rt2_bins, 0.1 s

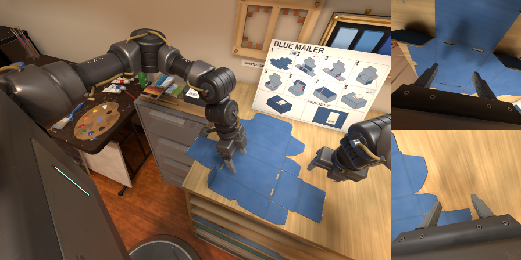R 694 -165 29, 24 9 -97, 33 -94 0, 70. L 520 48 27, 12 -36 -93, 94 33 0, 80. Base. Camera 205 -134 584, 39 52 -76, 77 -63 -3

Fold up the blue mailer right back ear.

0 128 128 124 128 128 128 92 128 128 124 128 128 128 68 128 128 128
